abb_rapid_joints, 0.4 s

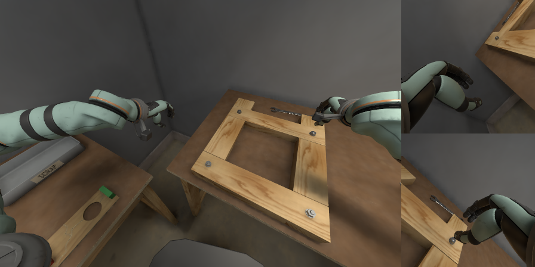R joints 51 64 -21 121 65 -107 97, 571 -290 161, 35 -4 -94, 90 -26 34, 30, tips 13 18 105, 18 61 105, 3 61 105. L joints 60 85 -40 136 70 -71 74, 493 212 150, 31 -2 -95, -89 35 -30, 30, tips 13 -18 104, 18 -61 105, 3 -60 105. Torso joints 202. Base. Camera 170 17 462, 66 16 -74, 19 -98 -3
T_ROB_R: MoveAbsJ [50.5,63.5,-21.1,120.7,65.4,-106.6,96.6], vmax, fine, tool0;
T_ROB_R: g_MoveTo 30.4;
T_ROB_R: Set_thumb [12.9,17.8,104.5];
T_ROB_R: Set_index [18.2,60.9,105.2];
T_ROB_R: Set_middle [3.2,60.8,105.4];
T_ROB_L: MoveAbsJ [60.2,84.8,-40.4,135.6,69.7,-71.0,74.2], vmax, fine, tool0;
T_ROB_L: g_MoveTo 30.2;
T_ROB_L: Set_thumb [12.9,-17.6,104.1];
T_ROB_L: Set_index [17.8,-60.7,105.0];
T_ROB_L: Set_middle [3.4,-60.2,105.2];
Set_torso [202.4];
Set_base [0.0,0.0,0.0];

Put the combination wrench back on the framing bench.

Stop;
